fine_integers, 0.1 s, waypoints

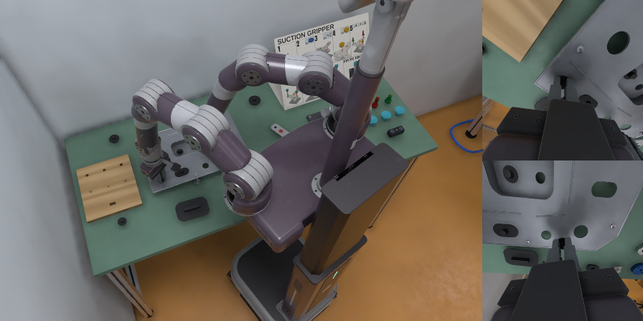R 362 102 106, 0 0 -100, -1 -100 0, 11. L 421 302 71, 0 -1 -100, 28 -96 1, 11. Base. Camera -344 530 1365, 42 -33 -85, -62 -79 0
36178,10164,10576,-31399,110,36,1134,42056,30207,7106,31038,4400,-84,1135,0,0,0

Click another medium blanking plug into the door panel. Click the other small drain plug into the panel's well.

36186,10170,10527,-31450,109,82,35,42036,30233,7233,31044,4393,-120,2335,69,-1,-4
